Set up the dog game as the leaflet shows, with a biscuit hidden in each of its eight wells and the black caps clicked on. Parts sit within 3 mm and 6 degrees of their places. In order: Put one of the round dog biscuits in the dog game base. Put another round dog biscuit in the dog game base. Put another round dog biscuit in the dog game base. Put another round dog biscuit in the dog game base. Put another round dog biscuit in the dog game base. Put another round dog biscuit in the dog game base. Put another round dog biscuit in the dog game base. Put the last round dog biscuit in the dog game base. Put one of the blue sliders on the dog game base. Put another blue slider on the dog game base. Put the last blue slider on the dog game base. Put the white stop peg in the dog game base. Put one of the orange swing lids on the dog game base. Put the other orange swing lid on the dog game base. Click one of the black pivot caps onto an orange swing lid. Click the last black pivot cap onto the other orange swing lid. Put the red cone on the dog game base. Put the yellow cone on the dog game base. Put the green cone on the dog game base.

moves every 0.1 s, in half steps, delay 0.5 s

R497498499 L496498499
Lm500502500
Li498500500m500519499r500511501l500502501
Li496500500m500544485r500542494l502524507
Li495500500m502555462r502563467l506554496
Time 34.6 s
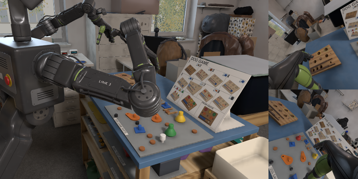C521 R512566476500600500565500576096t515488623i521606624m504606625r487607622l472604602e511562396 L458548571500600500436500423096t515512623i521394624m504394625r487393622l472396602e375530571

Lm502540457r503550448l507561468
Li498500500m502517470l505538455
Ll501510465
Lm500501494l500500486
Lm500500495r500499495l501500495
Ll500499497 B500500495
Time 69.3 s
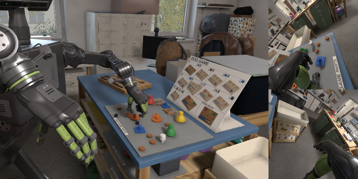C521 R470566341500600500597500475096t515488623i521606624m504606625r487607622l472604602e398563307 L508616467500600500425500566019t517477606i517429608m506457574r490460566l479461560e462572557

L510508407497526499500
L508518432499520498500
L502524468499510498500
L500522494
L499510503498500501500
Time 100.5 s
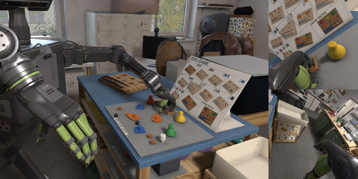C521 R470566341500600500597500475096t515488623i521606624m504606625r487607622l472604602e398562307 L549629506500600500413500450010t517472606i518437608m507457571r490460563l479460557e476562547

L499456503e496478508
L494432514
L485420534500498500500
L473438561498496501500
L464466585500494500500
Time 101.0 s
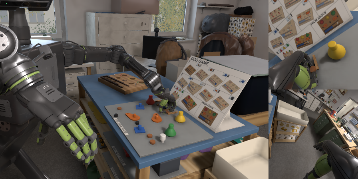C521 R470566341500600500597500475096t515488623i521606624m504606625r487607622l472604602e398562307 L549628506500600500413500450009t517471606i518438608m507456568r490459561l478460555e476561548

L460488599500494500500
L460496601500494500500
L460498601500494500500
L459498597500494500500
L459498597500494500500
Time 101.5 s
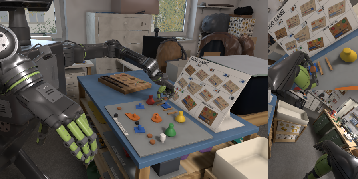C521 R470566341500600500597500475096t515488623i521606624m504606625r487607622l472604602e398563307 L544612518500600500415500448009t517471606i518438607m507456568r490459561l478460555e466555557

L460498599500494500500
L458498601500494500500
L458498599500494500500
L460496599500494500500
L459498597500494500500e444498509
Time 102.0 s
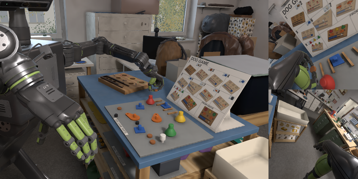C521 R470566342500600500597500475096t515488623i521606624m504606625r487607622l472604602e399563307 L533612545500600500418500443009t517471606i518438607m507456568r490459561l478460555e445554568

L459498597500494500500e450502507
L462498598502492499500
L462498598502492499500
L460498599500494500500
L460496599500494500500
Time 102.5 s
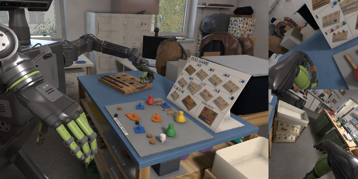C521 R470566342500600500597500475096t515488623i521606624m504606625r487607622l472604602e399563307 L521612573500600500421500439009t517471606i518438607m507456568r490459561l478460555e427552571

L459496597502494499500
L461498596502494499500e487504500
L461498596500494500500t501499500e496512501
L464504591499494498500
L468512579
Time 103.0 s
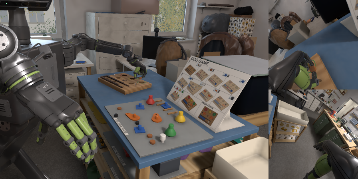C521 R469566342500600500597500475096t515488623i521606624m504606625r487607622l472604602e398563307 L510612601500600500425499434009t517471606i518438607m507456568r490459561l478460555e418551572

L481520548502498499500
L493524517
L498516501
hold
hold
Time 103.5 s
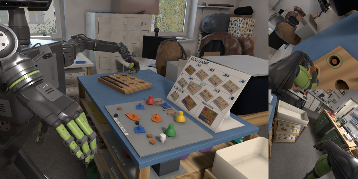C521 R469566342500600500597500475096t515488623i521606624m504606625r487607622l472604602e398563307 L500614626500600499428500430009t518471606i518438607m507456568r490459561l478460555e418553572

hold
hold
hold
L501498497
L503496495
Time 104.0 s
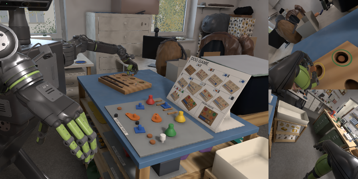C521 R469566342500600500597500475096t515488623i521606624m504606625r487607622l472604602e398563307 L499618628500600500429500430009t518471606i518438607m507456568r490459561l478460555e419553572

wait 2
L499498498
hold
L499506498
L500518500
L501524502500498500500
L500522500
L499516498i500501500
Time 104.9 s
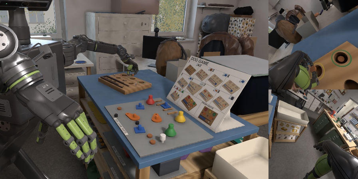C521 R469566342500600500597500475096t515488623i521606624m504606625r487607622l472604602e398563307 L499618628500600500429500430009t518471606i518438607m507456568r490459561l478460555e419553572

Li500501500
Lt500502500i500498500
Lt500505500i500496500
Li499495500
Lt499502500i499496500m500500501r500500501l500500501
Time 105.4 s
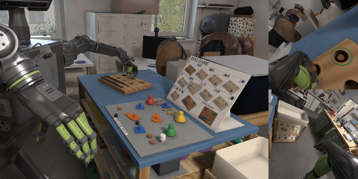C521 R470566342500600500597500475096t515488623i521606624m504606625r487607622l472604602e398563307 L499623629500600500429500429009t518471606i518438607m507456568r490459561l478460555e421554572

Lm500500503r500500502l500500502
Li500499500m500501504
Li500499500m500500504r500500502l500500502
Lr500500502
Lm500500502
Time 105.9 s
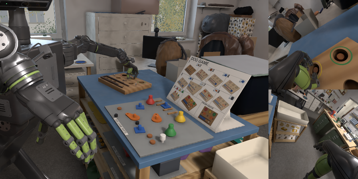C521 R469566342500600500597500475096t515488623i521606624m504606625r487607622l472604602e398563307 L499624629500600500429500429016t518475606i517433608m507456568r490459561l478460555e421554572

Lr500500502l501500501
Lr500501501
L499486496t500502500i500498500r500501501l500501501
L499468496500502500500l500501501
L497458478500510500500
L492464448500524500500
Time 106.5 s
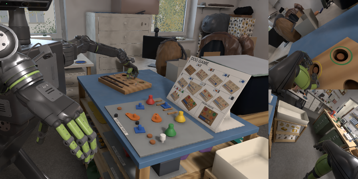C521 R469566342500600500597500475096t515488623i521606624m504606625r487607622l472604602e398563307 L499624629500600500429500429016t517475606i517431608m507456574r490459565l478460558e421554572

L490476430500534500500
L491488423500538500500
L490496421500538500500e456510493
L490498421500538500500
L490498421498538501500
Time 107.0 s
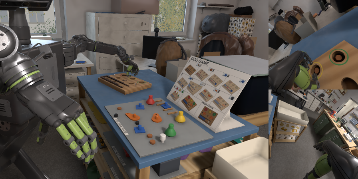C521 R470566342500600500597500475096t515488623i521606624m504606625r487607622l472604602e398563307 L499618625500600500425500433019t517477606i517429608m507457574r490460566l479461560e418553572

L490498421498538501500
L490498421498538501500
L491498423498538501500
L492498423498538501500
L491498423500538500500
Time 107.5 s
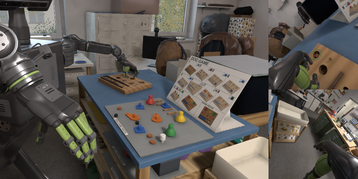C521 R469566342500600500597500475096t515488623i521606624m504606625r487607622l472604602e398563307 L496616602500600501406500467019t517477606i517429608m507457574r490460566l479461560e404553570

L490500421500538500500e484514495
L491500423498538501500
L491498423498538501500
L491498423498536501500
L491498423498536501500
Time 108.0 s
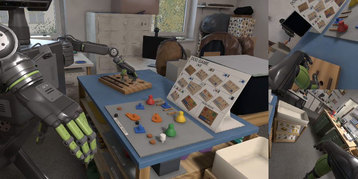C521 R469566342500600500597500475096t515488623i521606624m504606625r487607622l472604602e398563307 L493616581500600501400500502019t517477606i517429608m507457574r490460566l479461560e398554569

L491498423500538500500
L491498423500538500500e507508502
L491500423498538501500e509510503
L491500423498536501500e514508504
L491498423498536501500
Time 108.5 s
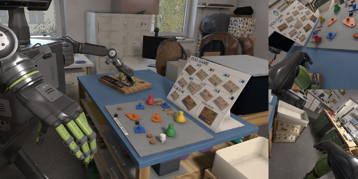C521 R469566342500600500597500475096t515488623i521606624m504606625r487607622l472604602e398562307 L491616560500600500407500537019t517477606i517429608m507457574r490460566l479461560e396556568

L491498425500538500500
L491500423500538500500
L491500423498536501500
L491498423498536501500
L490502428500536500500
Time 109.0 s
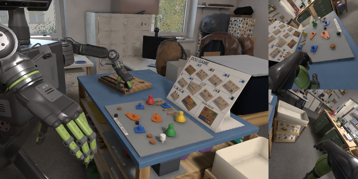C521 R469566342500600500597500475096t515488623i521606624m504606625r487607622l472604602e398562307 L488616539500600500426500567019t517477606i517429608m507457574r490460566l479461560e400558569

L490508430500534500500e550502505
L494516447500526500500
L498526473500514500500
L498524492
L499510498
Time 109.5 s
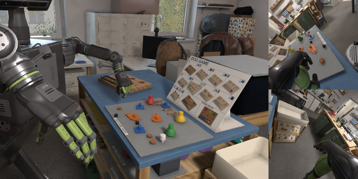C521 R469566342500600500597500475096t515488623i521606624m504606625r487607622l472604602e398562307 L485616518500600500454500589019t517477606i517429608m507457574r490460566l479461560e410556571

hold
hold
hold
L500500500
L500506500
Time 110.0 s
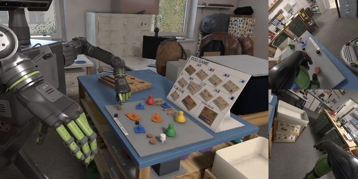C521 R470566341500600500597500475096t515488623i521606624m504606625r487607622l472604602e398563307 L485621511500600501466499594019t517477606i517429608m507457574r490460566l479461560e417556572

L501514497
L503524495
L502532493
L501530496
L499520498
L500510500
L500504500
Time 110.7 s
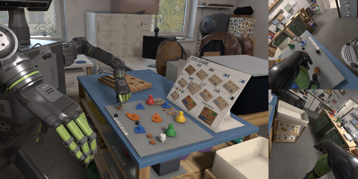C521 R469566342500600500597500475096t515488623i521606624m504606625r487607622l472604602e398563307 L485623511500600500466500594019t517477606i517429608m507457574r490460566l479461560e418556572

hold
hold
Lt500495500i500505500
hold
Li500505500
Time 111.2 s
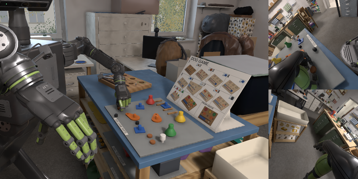C521 R469566342500600500597500475096t515488623i521606624m504606625r487607622l472604602e398563307 L485630510500600500466500594019t517477606i517429608m507457574r490460566l479461560e422555572

Li501505500
Lt500499500i501505500
Lt500502500i500501500
Lt500500499i500501499m500500499r500500499l500500499
Li500500499m500500497r500500497l500500497
Lt500497499i500502499
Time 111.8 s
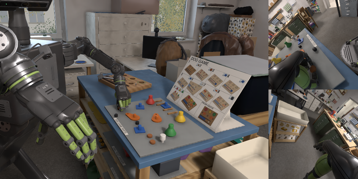C521 R469566341500600500597500475096t515488623i521606624m504606625r487607622l472604602e398563307 L485630510500600500466500594012t517472606i517434608m507457574r490460566l479461560e422555572

Li500502500m500500497r500500497l501500497
Lt500498500m500500497r500499498l501499498
hold
Li500503499r499499499
hold
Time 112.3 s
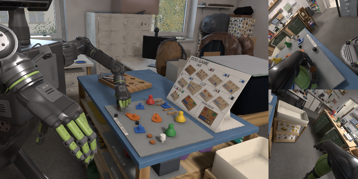C521 R469566342500600500597500475096t515488623i521606624m504606625r487607622l472604602e398563307 L485630510500600500466500594011t517472606i518436607m507456572r490460564l478461557e422555572

hold
L498500501
hold
hold
hold
L500482500
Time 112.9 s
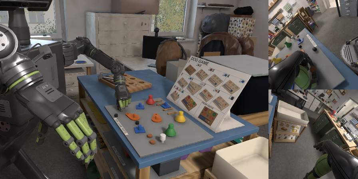C521 R469566342500600500597500475096t515488623i521606624m504606625r487607622l472604602e398563307 L485630510500600500466500594009t517471606i518437607m507456569r490459561l479460555e422555572

L499460504498500501500
L495438518498496501500e456512499
L487428538500488500500t500498500m500500499e436514495
L479448565500480500500
L473476588500474500500
L472492597500470500500
L472496599501470502500
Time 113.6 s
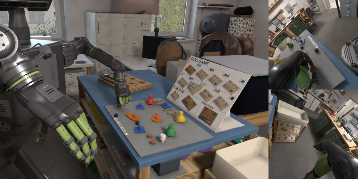C521 R470566341500600500597500475096t515488623i521606624m504606625r487607622l472604602e398563307 L485622512500600500465500594009t517471606i518438607m507456569r490459561l479460555e416556572

L472498599501470502500e434510477
L472500597500470500500
L472500597502470499500
L474498598503470501500
L474498598501470502500
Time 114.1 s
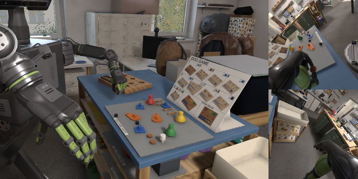C521 R469566342500600500597500475096t515488623i521606624m504606625r487607622l472604602e398562307 L478615535500600499443501582008t517470607i518437607m507457568r490459561l479460555e394558567

L472500599501470502500
L472500597500470500500
L474498596502470499500
L474498598503468501500
L474498598501468502500
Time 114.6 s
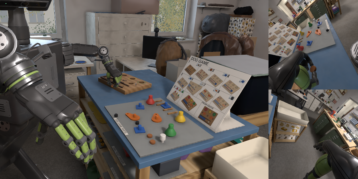C521 R469566342500600500597500475096t515488623i521606624m504606625r487607622l472604602e398562307 L469615562500600499422501562008t517470607i518437607m507457568r490459561l479460555e382559562

L474498596500470500500
L474498596502470499500
L472500597503470501500
L474500596503470501500
L476498591502472499500
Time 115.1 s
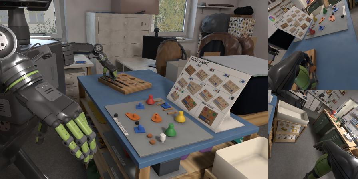C521 R469566342500600500597500475096t515488623i521606624m504606625r487607622l472604602e398562307 L461615590500600499407500536008t517470607i518437607m507457568r490459561l479460555e379559560

L479500580502476499500t501499499i500502500
L487508552503484501500
L496514526503490501500
L499508509
hold
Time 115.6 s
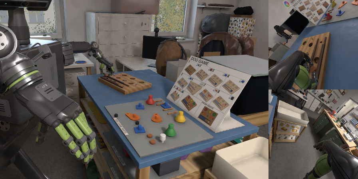C521 R469566342500600500597500475096t515488623i521606624m504606625r487607622l472604602e398562307 L453615616500600499400501509008t517470607i518437607m507457568r490459561l479460555e385560563

hold
hold
hold
L502498499
L502502499
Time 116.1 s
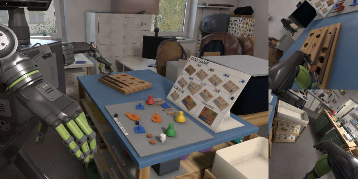C521 R469566342500600500597500475096t515488623i521606624m504606625r487607622l472604602e398562307 L451617624500600500400500500008t518470606i518437608m507457568r490459561l479460555e388562565

L504512499
L504516501
L502516499
L501510497i500501499
Lt499500500i500501500
Lt500502500i500498500
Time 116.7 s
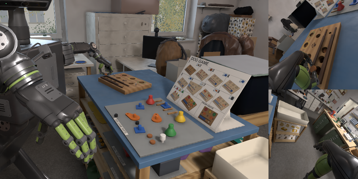C521 R469566342500600500597500475096t515488623i521606624m504606625r487607622l472604602e398562307 L451619625500600500400500500008t518470606i518437608m507457568r490459561l479460555e389562565

Lt500505500i500496500
Lt500506501i499494499m500500502r500500501l500500501
Lt499503500m500500504r500500502l500500502
Lm500500505r500501503
Lr500500502l500500502
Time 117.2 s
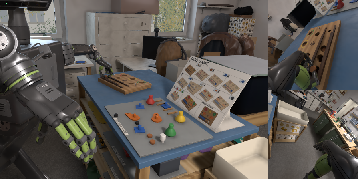C521 R469566342500600500597500475096t515488623i521606624m504606625r487607622l472604602e398562307 L451622625500600500400500500009t518471607i518436608m507457568r490459561l479460555e390564565

Lr500500502
Lm499500501r500500502l500500501
hold
Lm500500501l500501501
hold
